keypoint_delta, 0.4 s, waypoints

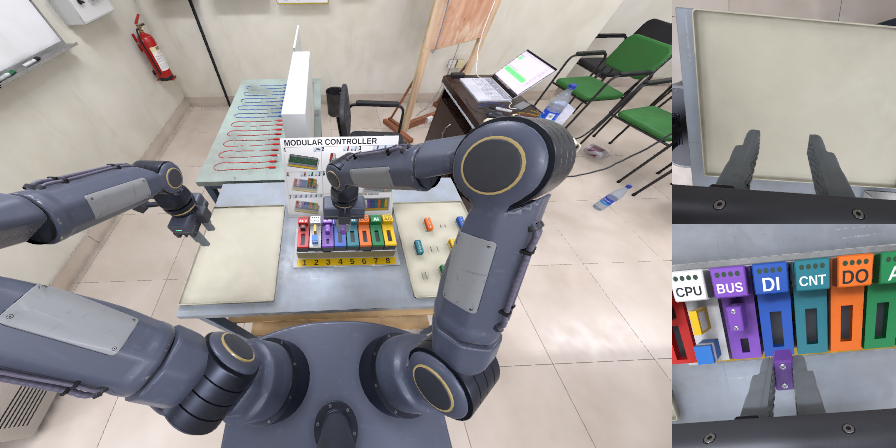R 22 568 392, 0 100 0, 100 0 3, 15. L -374 549 353, 0 100 0, -3 0 100, 42. Base. Head -2 54. Camera 729, 0 81 58, 100 0 0

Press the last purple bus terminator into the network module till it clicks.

R451537497514500501484501501 L499500500
